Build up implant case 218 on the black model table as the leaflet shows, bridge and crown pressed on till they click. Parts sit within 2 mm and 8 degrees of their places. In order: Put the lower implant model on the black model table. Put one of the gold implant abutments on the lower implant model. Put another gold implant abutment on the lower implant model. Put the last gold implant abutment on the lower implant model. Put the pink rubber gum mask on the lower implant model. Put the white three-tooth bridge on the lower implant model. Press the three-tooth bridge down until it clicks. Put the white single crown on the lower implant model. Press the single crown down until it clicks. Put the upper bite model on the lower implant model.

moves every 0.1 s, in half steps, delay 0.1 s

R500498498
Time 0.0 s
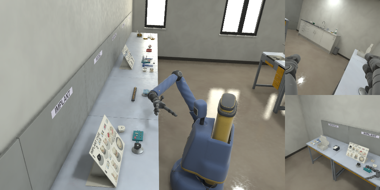C527 R556737639536506407413467464152t500408677i515590678m485590678e599718801

hold
R502492498e498496502
R502486496e498488502
R502478496e498480502
R500472496e498474502
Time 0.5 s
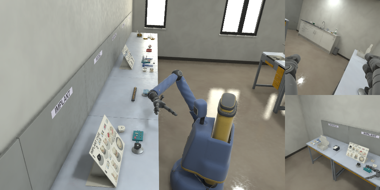C527 R556735639536506407413467464152t500408677i515590678m485590678e599717801

R500464498e498468502
R500460498e498462502
R502454498e498460504
R502448496e498458504
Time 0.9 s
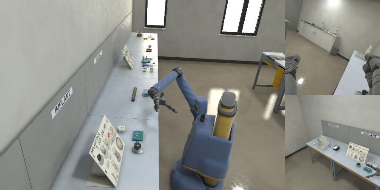C527 R556727639536506407413467464152t500408677i515590678m485590678e599710801

R500444496e500458502
R500452498e500460502
R502458498e498462504
R502456498e498460504
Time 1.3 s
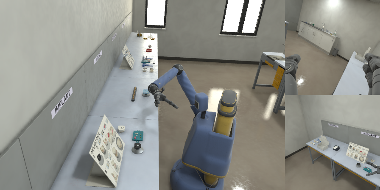C527 R556717639536506407413467464152t500408677i515590678m485590678e599701801

R500454496e498458502
R500454496e498458502
R500456496e498460502
R502458498e498462504
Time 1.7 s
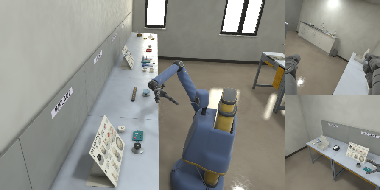C527 R556707639536506407413467464152t500408677i515590678m485590678e599692801

R502460498e498462504
R502460498e498460504
R500456496e498460502
R500454496e498460502
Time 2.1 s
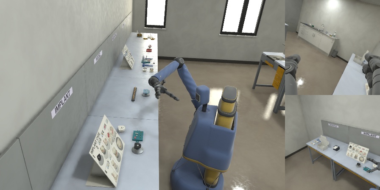C527 R556699639536506407413467464152t500408677i515590678m485590678e599683801

R500456496e498460502
R502458498e498460504
R502458496e498460504
R502454496e498460504
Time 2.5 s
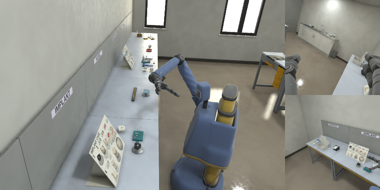C527 R556690639536506407413467464152t500408677i515590678m485590678e599674801

R500454496e498460502
R500456498e498460502
R500458498e498460504
R502456496e498460504
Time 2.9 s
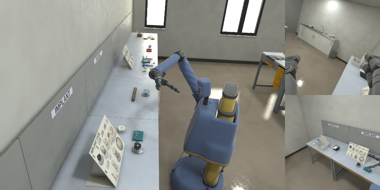C527 R556681639536506407413467464152t500408677i515590678m485590678e599665801

R502456496e498460504
R502458496e498460502
R500458496e498460502
R500456496e496462504
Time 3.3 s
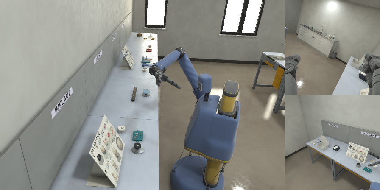C527 R556672639536506407413467464152t500408677i515590678m485590678e599656801

R500454498e498460504
R502458498e498460504
R502458496e498460502
R502456496e496462502
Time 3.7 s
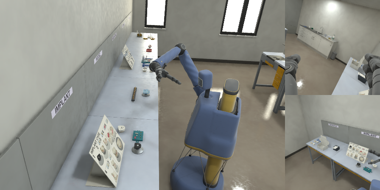C527 R556664639536506407413467464152t500408677i515590678m485590678e599647801

R500456496e498462502
R500458496e498462504
R502458496e498462504
R502458496e498462504
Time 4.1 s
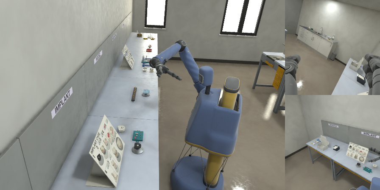C527 R556655639536506407413467464152t500408677i515590678m485590678e599639801

R502458496e498462504
R500456496e498460502
R500456498e498460504
R500458496e498460504
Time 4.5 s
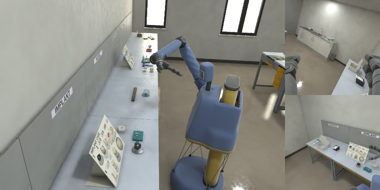C527 R556646639536506407413467464152t500408677i515590678m485590678e599630801

R502462496e496460504
R502468496e496460502
R502474496e496470502
R502482496e498482502
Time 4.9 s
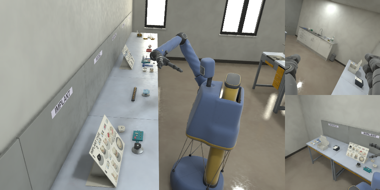C527 R556639639536506407413467464152t500408677i515590678m485590678e599621801

R500488496e498494504
hold
hold
hold
hold
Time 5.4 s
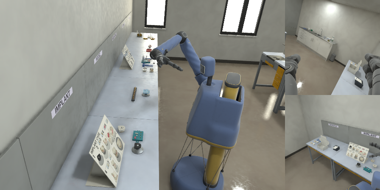C527 R556637639536506407413467464152t500408677i515590678m485590678e599618801

R502496496
R502490496e498496504
R502484496e498488504
R502476496e498480504
R502472496e498474502
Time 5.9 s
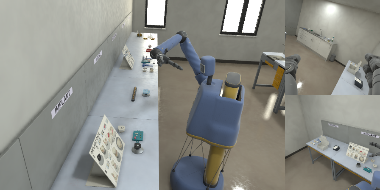C527 R556635639536506407413467464152t500408677i515590678m485590678e599617801

R500464496e498468502
R500458496e498464504
R500452496e498462504
R502446498e498462504
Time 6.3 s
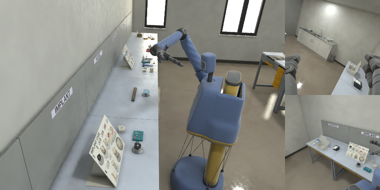C527 R556627639536506407413467464152t500408677i515590678m485590678e599610801

R502450496e498462504
R502454496e498462504
R500458496e496462504
R500458496e498460504
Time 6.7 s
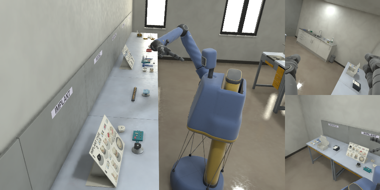C527 R556617639536506407413467464152t500408677i515590678m485590678e599601801

R502456496e498460504
R502456496e498460504
R502454496e498460504
R500456496e496460504
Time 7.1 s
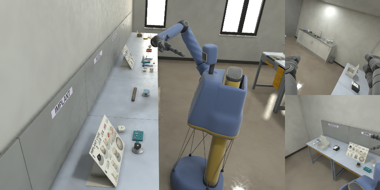C527 R556608639536506407413467464152t500408677i515590678m485590678e599592801

R500456496e496460504
R502454496e498460504
R502454496e498460502
R502456496e498460502
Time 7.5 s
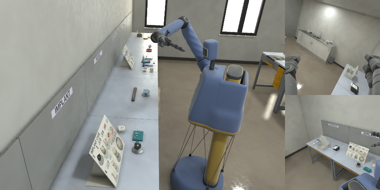C527 R556599639536506407413467464152t500408677i515590678m485590678e599583801

R500458496e496460504
R502456496e496460504
R502456496e498460504
R502456496e498460504
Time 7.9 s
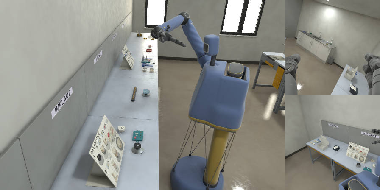C527 R556590639536506407413467464152t500408677i515590678m485590678e599574801

R502454494e496460504
R500454494e496460504
R500456496e496460502
R500454496e498460504
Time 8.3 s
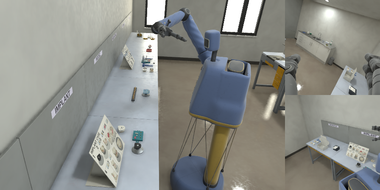C527 R556581639536506407413467464152t500408677i515590678m485590678e599565801

R502454496e498460504
R502458496e498460504
R502456496e498460504
R502454494e498460504
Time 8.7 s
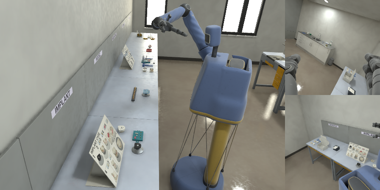C527 R556572639536506407413467464152t500408677i515590678m485590678e599556801

R502456494e496460504
R502454496e496460504
R500452496e498460504
R500454496e498462504
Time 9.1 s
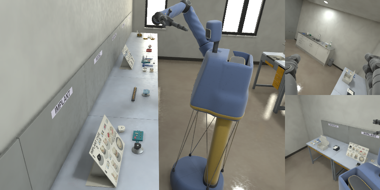C527 R556562639536506407413467464152t500408677i515590678m485590678e599546801

R502458496e496462504
R502458496e496460504
R502456494e496458504
R502456494e496458504
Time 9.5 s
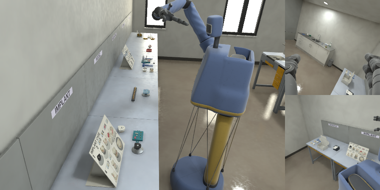C527 R556553640536506407413467464152t500408677i515590678m485590678e599537801

R502454494e498458504
R502452496e498460504
R502454496e498460504
R500460496e496460504
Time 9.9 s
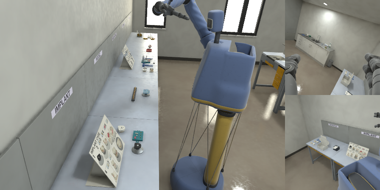C527 R556544639536506407413467464152t500408677i515590678m485590678e599528801

R500466496e494460502
R502474494e496470504
R502480494e496482504
R502488496e498494504
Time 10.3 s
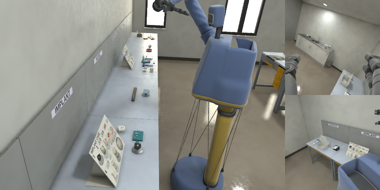C527 R556538639536506407413467464152t500408677i515590678m485590678e599519801

R502492496e498500504
hold
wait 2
B500502500
B498506502
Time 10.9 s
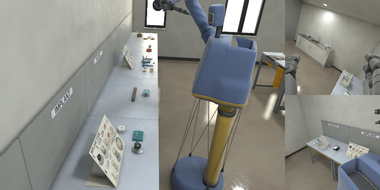C527 R556537639536506407413467464152t500408677i515590678m485590678e599518801

B497512504
B495518505
B493525506
B491531508
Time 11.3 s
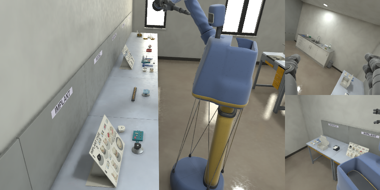C527 R556537634537506407413467463152t500408677i515590678m485590678e597518795

B490537510
B489542512
B487547514
B486552515
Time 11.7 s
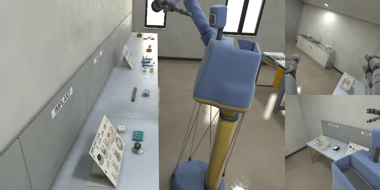C527 R555537618539506408414467461152t500408677i515590678m485590678e592518778

B484556516
B483560517
B482564518
B482567518
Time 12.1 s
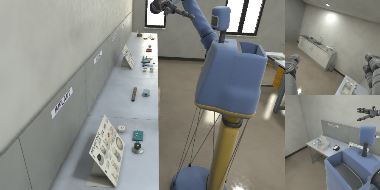C527 R555537592543506410416467458152t500408677i515590678m485590678e585518752

B481570519
B480572520
B479573521
B479573521
